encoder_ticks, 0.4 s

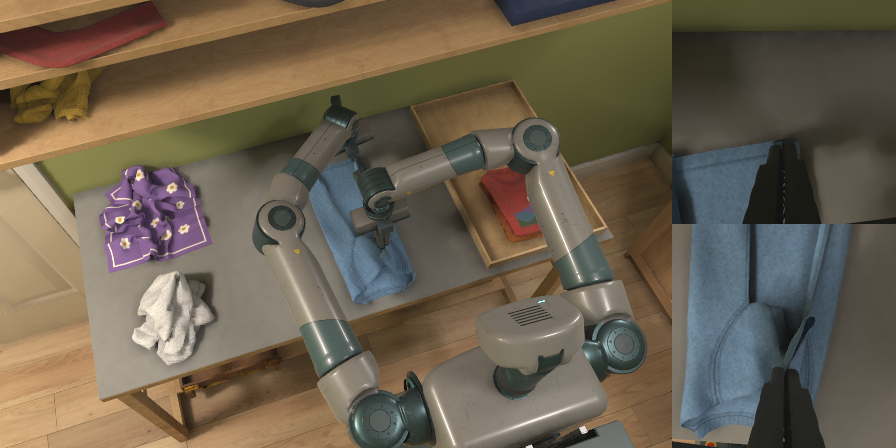R joints 106 5 -97 99 -75 89 -91, 512 59 889, 0 -12 -99, 4 -99 12, 3. L joints 98 14 -103 61 101 -64 50, 816 32 840, 24 -23 -94, 3 -97 25, 3. Torso joints 553. Base. Camera -106 368 2191, 47 -14 -87, -30 -95 -1
3254,2110,948,3172,1196,3065,1015,3,3161,2203,871,2742,3200,1322,2613,3,553,0,0,2048

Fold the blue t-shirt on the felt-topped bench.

3222,2001,907,3073,1180,3063,1018,0,3131,2270,898,2775,3238,1376,2572,0,553,0,0,2048
